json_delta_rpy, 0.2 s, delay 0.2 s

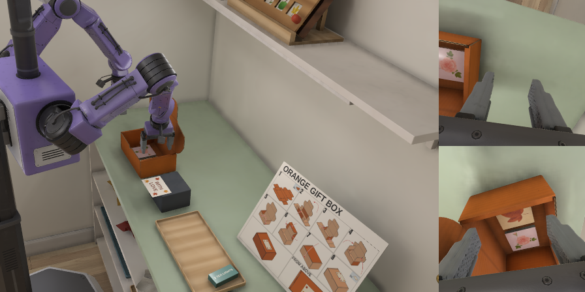R 457 -65 921, 7 26 -96, -97 25 -1, 89. L 457 226 947, 0 0 -100, 13 99 0, 48. Base. Camera -310 -1351 1874, 54 65 -53, 80 -59 9

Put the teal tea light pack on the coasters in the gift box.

{"right": {"position": {"x": -10.6, "y": -44.8, "z": -0.3}, "rotation": {"roll": 0.1, "pitch": -0.1, "yaw": -6.2}}}
